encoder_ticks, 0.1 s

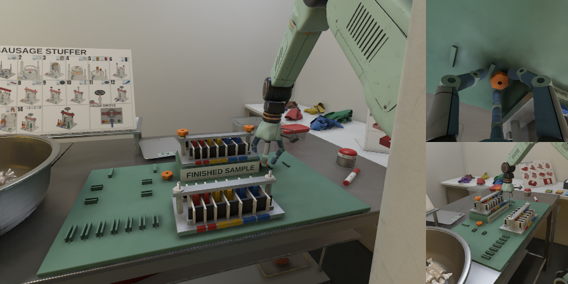R joints 19 36 92 7 43 -103, 508 -175 898, 4 2 -100, 18 98 3, 46, tips 0 -31 147, 27 15 146, -27 16 147. Torso joints 275. Base. Camera -62 267 1225, 86 -36 -35, -38 -92 2
2268,2452,3099,2122,2535,874,46,0,-31,147,27,15,146,-27,16,147,275,0,0,2048

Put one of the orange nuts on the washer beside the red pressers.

2268,2456,3098,2123,2532,874,47,0,-31,147,27,15,147,-28,16,147,275,0,0,2048
